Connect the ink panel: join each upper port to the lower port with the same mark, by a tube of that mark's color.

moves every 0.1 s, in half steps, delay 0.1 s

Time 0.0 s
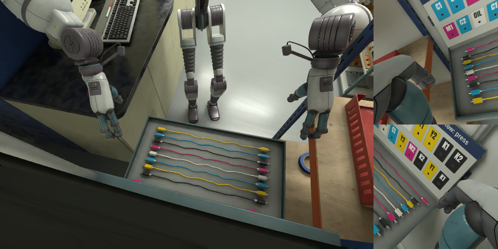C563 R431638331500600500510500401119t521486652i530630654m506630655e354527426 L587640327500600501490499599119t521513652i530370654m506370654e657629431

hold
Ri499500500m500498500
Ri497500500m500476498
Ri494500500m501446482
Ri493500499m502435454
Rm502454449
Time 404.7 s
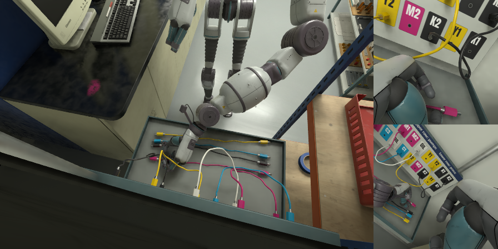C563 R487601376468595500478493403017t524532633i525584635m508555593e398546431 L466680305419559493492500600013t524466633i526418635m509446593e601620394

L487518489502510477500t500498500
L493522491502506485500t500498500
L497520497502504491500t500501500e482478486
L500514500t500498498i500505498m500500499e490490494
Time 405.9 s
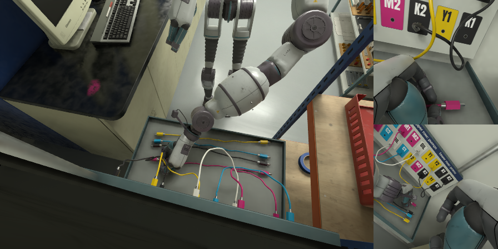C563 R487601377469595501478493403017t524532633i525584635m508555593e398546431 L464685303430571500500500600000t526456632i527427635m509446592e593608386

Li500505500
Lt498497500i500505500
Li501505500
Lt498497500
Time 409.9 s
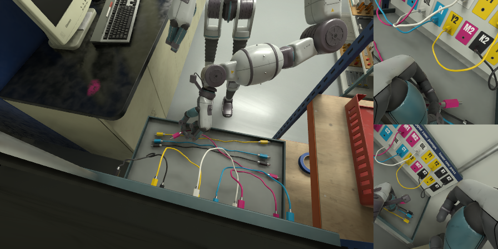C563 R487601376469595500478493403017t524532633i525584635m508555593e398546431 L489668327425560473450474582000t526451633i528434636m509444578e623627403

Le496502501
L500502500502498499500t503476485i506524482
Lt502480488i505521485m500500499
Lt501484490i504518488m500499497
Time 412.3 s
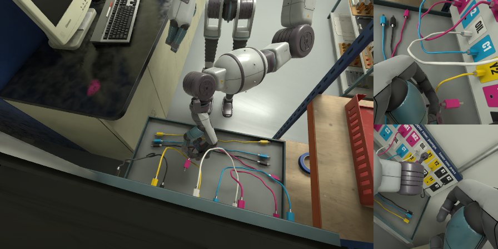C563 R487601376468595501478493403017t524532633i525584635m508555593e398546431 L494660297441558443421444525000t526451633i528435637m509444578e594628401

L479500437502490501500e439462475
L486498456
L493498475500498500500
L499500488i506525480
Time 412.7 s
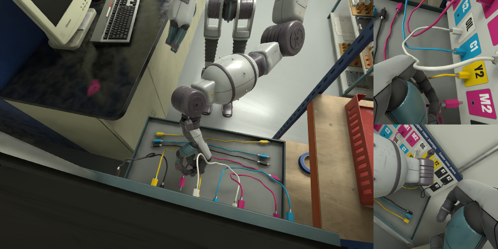C563 R487601376468595501478493403017t524532633i525584635m508555593e398546431 L490660284445558440421441517000t526451633i528435637m509444578e581620396

Lt502479487i505522484m500500499
Lt501482490i504519487m500499497
Lt500486492i503515490
Lt500488493i503513491m500500499
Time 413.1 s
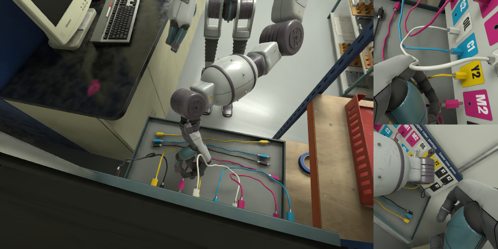C563 R487601376469595501478493403017t524532633i525584635m508555593e398546431 L490660282445558440421441516000t526451633i528435637m509444577e580619396

Lm500501502
hold
hold
hold
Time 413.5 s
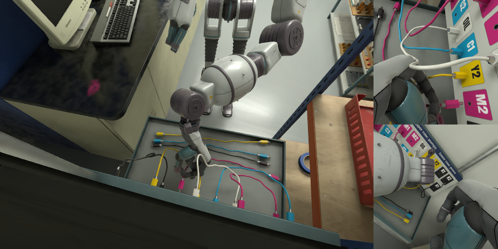C563 R487601376469595501478493403017t524532633i525584635m508555593e398546431 L490660282445558440421441516000t526451634i527434637m509444577e580619396

hold
hold
Lm500500501
L499498498
L496496495
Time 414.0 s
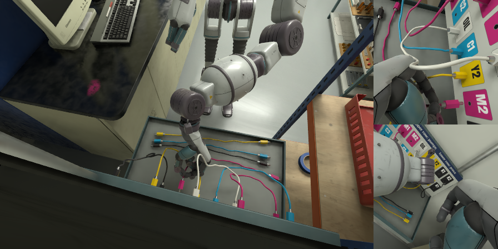C563 R487601376469595501478493403017t524532633i525584635m508555593e398546431 L490660282445558440421441516000t526451634i527434637m509444578e580619396

L495494489
L494494487
L495494489
L497498490
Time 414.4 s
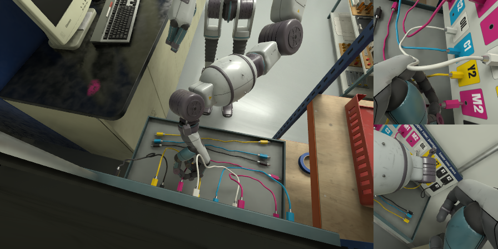C563 R487601376469595501478493403017t524532633i525584635m508555593e398546431 L489659281445558440421441516000t526451634i527434637m509444579e578618395

L498500492
L498504492
L498504494
L498504494
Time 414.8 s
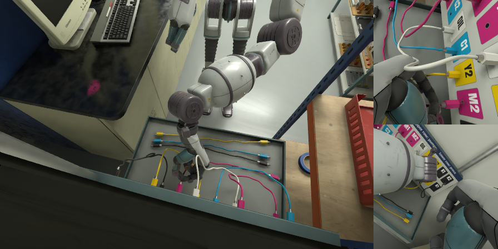C563 R487601376469595501478493403017t524532633i525584635m508555593e398546431 L488659279445558440421441516000t526451634i527434637m509444579e577617394

L498504494
L498502494
L498502494t500486492i503515490
Lt501483490i504518488
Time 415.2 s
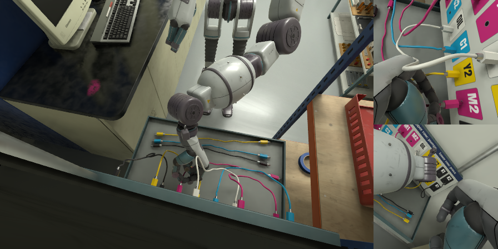C563 R487601376469595501478493403017t524532633i525584635m508555593e398546431 L488660278445558440421441516000t526451633i527434637m509444579e576616394

Lt501480488i504520485
Lt502478486i505522483
Lt503476484i506524481
L499500498t503475483i506526480
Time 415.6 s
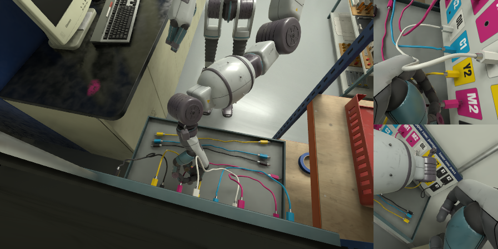C563 R487601376469595500478493403017t524532633i525584635m508555593e398546431 L488660278445558440421441516000t526451633i528434637m509444579e576616394

L501500502
L502502508
L502506506
L501506504t503476485i506524482
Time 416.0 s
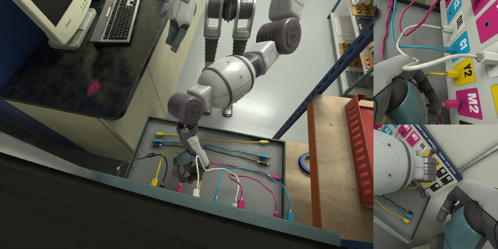C563 R487601376469595500478493403017t524532633i525584635m508555593e398546431 L488660279445558440421441516000t526451633i528435636m509444579e576617394

L499502496t502480488i505521485m500500498
L498500492t501483490i504518488m500499497
L498500492t500487493i503514491
L498500494t500488493m501500500
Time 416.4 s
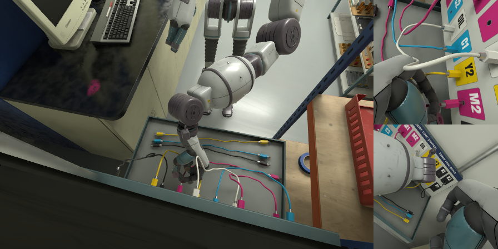C563 R487601376469595501478493403017t524532633i525584635m508555593e398546431 L488660278445558440421441516000t526451633i528435637m509444577e576617394

L499500496t501485491i504516489m500501502
Lt500486492
Li503515490
Lt500488493i503514491
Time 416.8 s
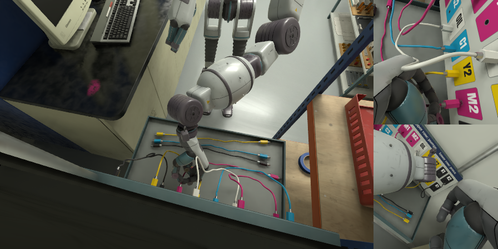C563 R487601376469595501478493403017t524532633i525584635m508555593e398546431 L488660277445558440421441516000t526451634i527434637m509444578e575616394

Lt501485491i504516489
Lt500486492
Lt500487493i503514491
hold
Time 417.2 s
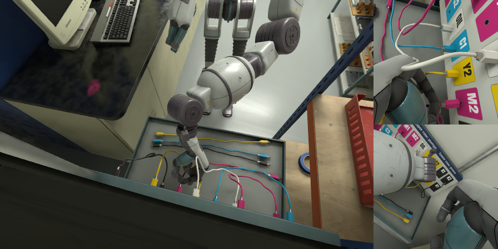C563 R487601376469595501478493403017t524532633i525584635m508555593e398546431 L488660277445558440421441516000t526451634i527434637m509444578e575616394

L499502498
L498502494
L497500488
L496498487
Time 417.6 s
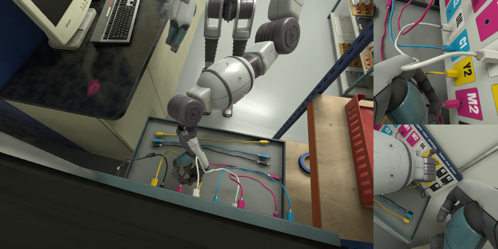C563 R487601376469595501478493403017t524532633i525584635m508555593e398546431 L487661277445558440421441516000t526451634i528434637m509444578e575616394

L498500484
L496502485t500486492i503515490
L496502485t501484490i504517488m500500501
L495500481t501481489i504520486
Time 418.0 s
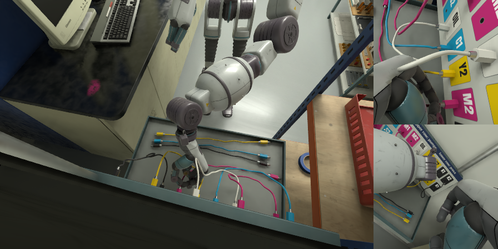C563 R487601377469595500478493403017t524532633i525584635m508555593e398546431 L487661275445558440421441516000t526451633i528434637m509444578e573614393

L494500477t502479487i505522484
L493500475t502477485i505524482
L493502475t503474483i506526480
L494502472
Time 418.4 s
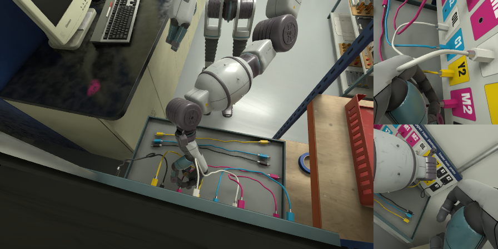C563 R487600377468595500478493403017t524532633i525584635m508555593e398546431 L487660274445558439421441516000t526451633i528434636m509444579e572613393

L494502471t503475484
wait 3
L495502474
L497502480
L496502487
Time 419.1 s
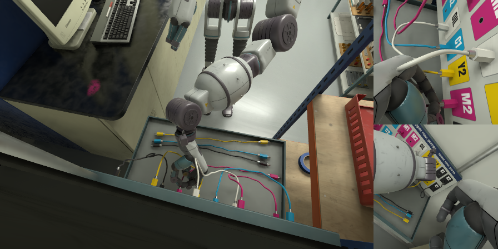C563 R487600377468595500478493403017t524532633i525584635m508555593e398546431 L487661274445557439421441516000t526451632i528434636m509444579e572613393

L498502492
L499502498
L501502502
L501502504
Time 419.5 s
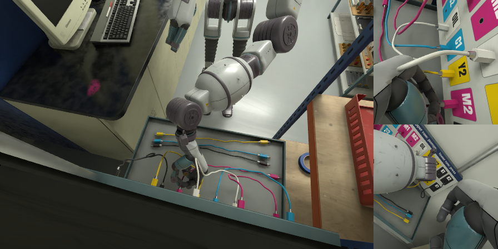C563 R487601376469595500478493403017t524532633i525584635m508555593e398546431 L487660275445557439421441516000t526451633i528435636m509444579e573614393

L502504506
hold
hold
hold
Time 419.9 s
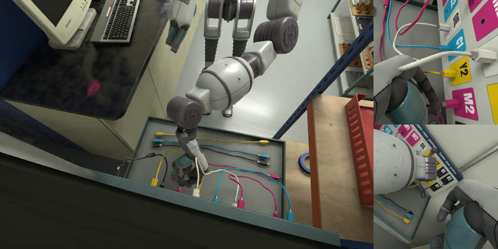C563 R487601376469595501478493403017t524532633i525584635m508555593e398546431 L487660275445557440421441516000t526451633i528435636m509444579e573615394

Li506525481
L500504500t501484489i504516487m500501503e506492490
L499504498t499502497i500497496m500500507e509486487
Lt498515502i498483499m500501512e509488487
L500502500t498518503i498481500
